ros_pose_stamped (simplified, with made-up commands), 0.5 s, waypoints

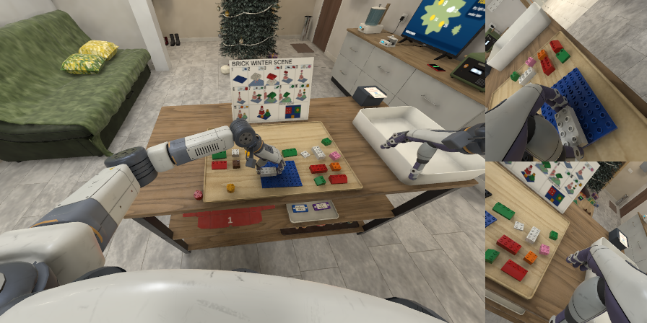R 472 -431 992, 0 0 -100, 98 18 0, 96, tips 15 -12 123, 21 106 124, 4 106 125, -13 107 122, -28 104 102. L 509 -64 834, 0 0 -100, -15 99 0, 57, tips 15 -9 125, 23 -82 125, 7 -82 125, -10 -42 56, -22 -42 51. Base. Head 5 51. Camera 125 7 1366, 62 6 -78, 9 -100 0
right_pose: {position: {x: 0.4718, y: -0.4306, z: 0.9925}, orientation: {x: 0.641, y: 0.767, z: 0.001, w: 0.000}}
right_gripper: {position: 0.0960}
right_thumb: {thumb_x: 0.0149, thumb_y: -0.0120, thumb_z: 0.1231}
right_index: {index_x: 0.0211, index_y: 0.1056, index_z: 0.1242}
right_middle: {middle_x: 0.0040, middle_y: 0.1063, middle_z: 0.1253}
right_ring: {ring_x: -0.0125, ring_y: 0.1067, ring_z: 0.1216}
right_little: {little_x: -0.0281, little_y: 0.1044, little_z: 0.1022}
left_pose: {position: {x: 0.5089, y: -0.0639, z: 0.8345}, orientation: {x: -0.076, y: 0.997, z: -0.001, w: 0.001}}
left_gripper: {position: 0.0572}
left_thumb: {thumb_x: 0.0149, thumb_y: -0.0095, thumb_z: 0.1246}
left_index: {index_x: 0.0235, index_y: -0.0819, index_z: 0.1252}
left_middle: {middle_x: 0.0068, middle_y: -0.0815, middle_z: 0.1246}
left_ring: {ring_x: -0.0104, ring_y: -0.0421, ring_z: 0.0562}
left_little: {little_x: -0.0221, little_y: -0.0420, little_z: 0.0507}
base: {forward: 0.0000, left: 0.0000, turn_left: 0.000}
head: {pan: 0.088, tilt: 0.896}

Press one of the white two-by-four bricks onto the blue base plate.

right_pose: {position: {x: 0.4718, y: -0.4309, z: 0.9917}, orientation: {x: 0.641, y: 0.767, z: 0.001, w: 0.000}}
left_pose: {position: {x: 0.5088, y: -0.0635, z: 0.8033}, orientation: {x: -0.077, y: 0.997, z: 0.000, w: 0.001}}
left_gripper: {position: 0.0424}
left_thumb: {thumb_x: 0.0186, thumb_y: -0.0530, thumb_z: 0.1130}
left_index: {index_x: 0.0225, index_y: -0.0619, index_z: 0.1220}
left_middle: {middle_x: 0.0060, middle_y: -0.0606, middle_z: 0.1188}
left_ring: {ring_x: -0.0106, ring_y: -0.0423, ring_z: 0.0561}
left_little: {little_x: -0.0217, little_y: -0.0420, little_z: 0.0505}
base: {forward: -0.0001, left: 0.0000, turn_left: 0.000}
